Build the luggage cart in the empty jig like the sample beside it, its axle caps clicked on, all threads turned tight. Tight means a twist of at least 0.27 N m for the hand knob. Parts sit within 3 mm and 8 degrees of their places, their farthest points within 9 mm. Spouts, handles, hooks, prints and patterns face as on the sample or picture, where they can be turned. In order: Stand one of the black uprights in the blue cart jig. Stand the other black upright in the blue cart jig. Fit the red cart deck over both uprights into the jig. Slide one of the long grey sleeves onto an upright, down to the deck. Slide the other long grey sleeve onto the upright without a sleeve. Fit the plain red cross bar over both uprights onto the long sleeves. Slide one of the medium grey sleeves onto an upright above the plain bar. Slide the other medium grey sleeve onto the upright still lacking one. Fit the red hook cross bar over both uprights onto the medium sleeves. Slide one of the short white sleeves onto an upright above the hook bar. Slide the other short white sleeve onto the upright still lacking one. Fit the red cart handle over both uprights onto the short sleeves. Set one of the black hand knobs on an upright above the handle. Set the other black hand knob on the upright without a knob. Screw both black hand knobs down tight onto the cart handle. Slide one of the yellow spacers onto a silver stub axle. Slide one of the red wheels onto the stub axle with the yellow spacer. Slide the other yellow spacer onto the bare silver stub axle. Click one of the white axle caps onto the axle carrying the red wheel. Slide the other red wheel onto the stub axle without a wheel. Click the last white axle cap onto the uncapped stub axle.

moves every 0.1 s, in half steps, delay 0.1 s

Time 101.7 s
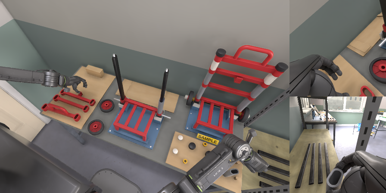C556 R615669288546580539564501423034t512515604i520562605m505563605r492535548l482534544e519653246 L403688386510599497453502412033t513483605i520437605m505437605r491466555l482467550e341596333

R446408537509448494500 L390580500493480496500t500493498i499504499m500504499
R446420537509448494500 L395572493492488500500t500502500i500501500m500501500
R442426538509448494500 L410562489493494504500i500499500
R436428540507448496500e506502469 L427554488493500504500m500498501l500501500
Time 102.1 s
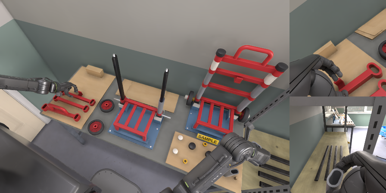C556 R607655293537577552581502441034t512515604i520562605m505563605r492535548l482534543e517655242 L388699386514599495463500407026t513479603i520440605m505440605r491466555l482467550e339600331

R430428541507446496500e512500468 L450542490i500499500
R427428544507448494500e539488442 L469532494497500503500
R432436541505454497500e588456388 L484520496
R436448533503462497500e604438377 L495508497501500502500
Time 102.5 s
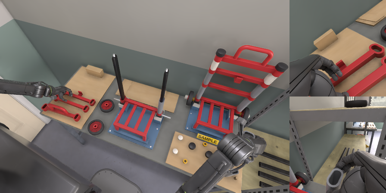C556 R594642302521573565595500469034t512515604i520562605m505563605r492535548l482534543e522654233 L378708385512599491463496407032t513483604i520438605m505438605r491466555l482468550e339605330

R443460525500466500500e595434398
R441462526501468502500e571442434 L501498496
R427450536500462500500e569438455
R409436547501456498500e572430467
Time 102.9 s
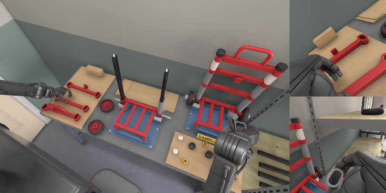C556 R584635307509573568599499488034t512515604i520562605m505563605r492535548l482534543e536644219 L377708384511599491463496407032t513483604i520438605m505438606r491466555l482468550e339605329

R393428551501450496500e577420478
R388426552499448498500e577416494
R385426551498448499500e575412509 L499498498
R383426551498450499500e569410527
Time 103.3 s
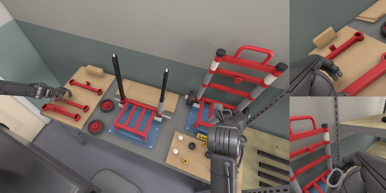C556 R567624315493573568599497514034t512515604i520562605m505563605r492535548l482534543e548631217 L377709385511599491463496407032t513483604i520438605m505438606r491466555l482468550e339605329

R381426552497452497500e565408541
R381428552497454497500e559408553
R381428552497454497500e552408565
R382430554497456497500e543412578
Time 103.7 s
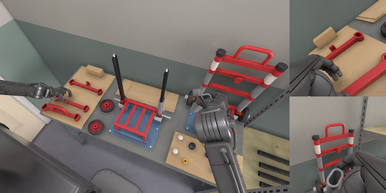C556 R550614323479575563593495537034t512515604i520562605m505563605r492535548l482534543e555621223 L377708385511599491463496407032t513483604i520438605m505438606r491466555l482468550e339605329

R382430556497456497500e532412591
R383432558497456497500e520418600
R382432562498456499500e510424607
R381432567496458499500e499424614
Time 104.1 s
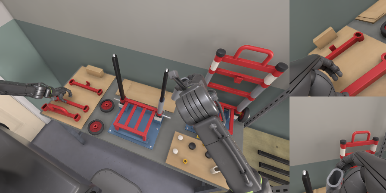C556 R530603332467577555581494558034t512515604i520562605m505563605r492535548l482534543e561607237 L377708385511599491463496407032t513483604i520438605m505438606r491466555l482468550e339605329

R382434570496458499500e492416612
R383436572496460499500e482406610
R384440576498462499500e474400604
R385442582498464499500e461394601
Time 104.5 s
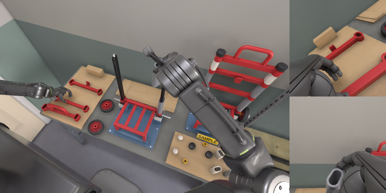C556 R508592344455579542563495577034t512515604i520562605m505563605r492535548l482534543e559590259 L377709385511599491463496407032t513483604i520438605m505438606r491466555l482468550e339605329

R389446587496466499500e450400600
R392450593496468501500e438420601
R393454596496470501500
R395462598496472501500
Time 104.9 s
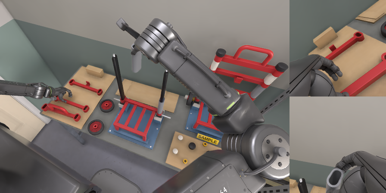C556 R490584357449581529547497588034t512515604i520562605m505563605r492535548l482534543e550577275 L377708385511599491463496407032t513483604i520438605m505438606r491466555l482468550e339605329

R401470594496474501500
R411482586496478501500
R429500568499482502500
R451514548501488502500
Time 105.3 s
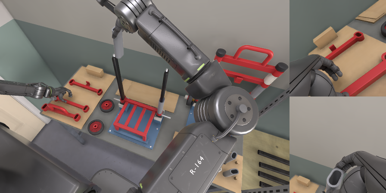C556 R473581372445582519533501594034t512515604i520562605m505563605r492535548l482534543e536574290 L377709385511599491463496407032t513483604i520438605m505438606r491466555l482468550e339605329

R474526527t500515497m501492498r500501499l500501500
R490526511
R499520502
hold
